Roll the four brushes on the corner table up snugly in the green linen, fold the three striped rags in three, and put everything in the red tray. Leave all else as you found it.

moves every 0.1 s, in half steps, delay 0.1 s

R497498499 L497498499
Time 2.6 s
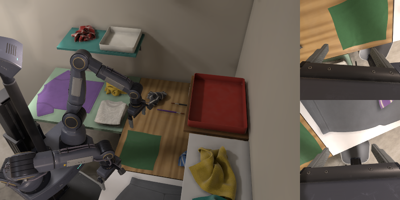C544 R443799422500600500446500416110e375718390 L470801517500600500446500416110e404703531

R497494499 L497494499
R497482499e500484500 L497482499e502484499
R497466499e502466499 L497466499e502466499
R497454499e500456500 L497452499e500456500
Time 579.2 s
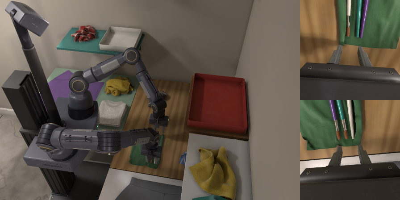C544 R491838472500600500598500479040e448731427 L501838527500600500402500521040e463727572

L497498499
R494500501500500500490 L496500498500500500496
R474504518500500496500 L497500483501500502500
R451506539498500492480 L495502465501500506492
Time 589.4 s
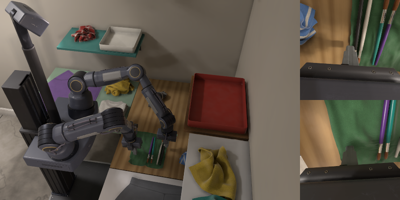C544 R466849493514599497597486480000e450725453 L512842501500600501402500521000e470741551

L495512484
L496516493
L498516497
L499514498
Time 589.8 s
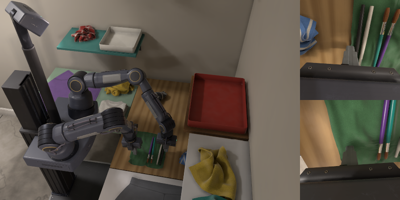C544 R466849493514599497597486480000e450725453 L512845496500600500402500521000e470744546

L497512499
hold
L496500500
hold
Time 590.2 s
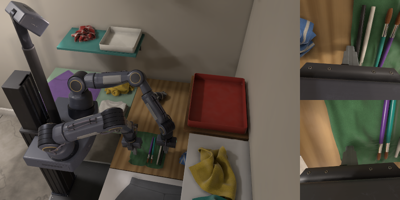C544 R466849493514599497597486480000e450725453 L512848495500600500402500521000e470745546

L494498501
L491498501
L489500502
L488500503
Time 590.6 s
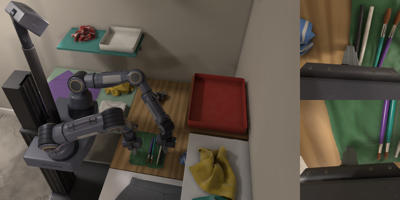C544 R466849493514599497597486480000e450725453 L511848496500600500402500521000e470745546

L488498503
L488498503
L488498503
L488498503
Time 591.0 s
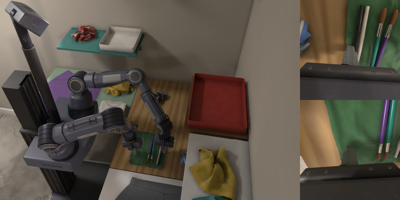C544 R466849493514599497597486480000e450725453 L508848496500600500402500521000e470743547

L488498503
L485500502
L485500502
L487498501
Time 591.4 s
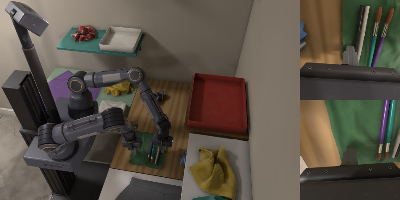C544 R466849493514599497597486480000e450725453 L506848497500600500402500521000e470742548

L488498503e502504511
L488498503e502504511
L488500503e500500504
L489498502e500498500
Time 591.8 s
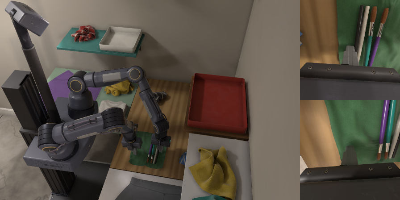C544 R466849493514599497597486480000e450725453 L504848497500600500402500521000e470741549

L489498502e500498500
L491498501e500498500
L493500500e499498498
L496498500
